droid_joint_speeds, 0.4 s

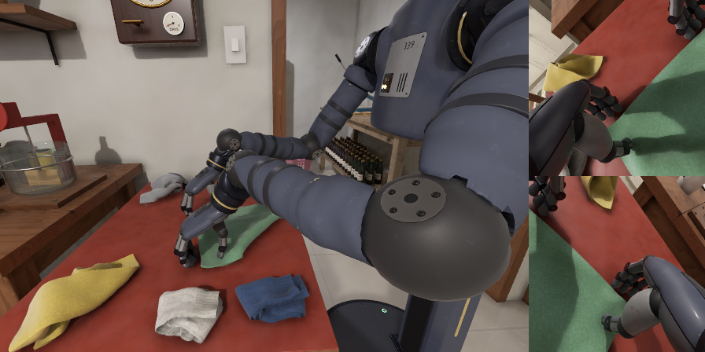R joints 29 12 -32 86 22 -70 5, 586 -74 818, -3 -2 -100, 89 45 -3, 42, tips 15 19 124, 21 75 125, 4 76 125, -13 76 121, -28 78 109. L joints 49 33 -75 99 23 -72 69, 543 107 818, -3 0 -100, -100 0 3, 43, tips 15 -18 124, 21 -76 126, 4 -76 125, -12 -76 122, -28 -78 109. Torso joints 734. Base. Camera 417 548 1161, -1 -94 -35, -100 2 -3

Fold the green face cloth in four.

[-0.01, 0.00, 0.00, -0.04, 0.00, 0.04, -0.01, 0.56, 0.000, 0.000, 0.000, 0.000, 0.000, 0.000, 0.000, 0.000, 0.000, 0.000, 0.000, 0.000, 0.000, 0.000, 0.000, -0.02, -0.01, -0.01, -0.03, -0.02, 0.03, 0.00, 0.55, 0.000, 0.000, 0.000, 0.000, 0.000, 0.000, 0.000, 0.000, 0.000, 0.000, 0.000, 0.000, 0.000, 0.000, 0.000, 0.000, 0.000, 0.000, 0.000]
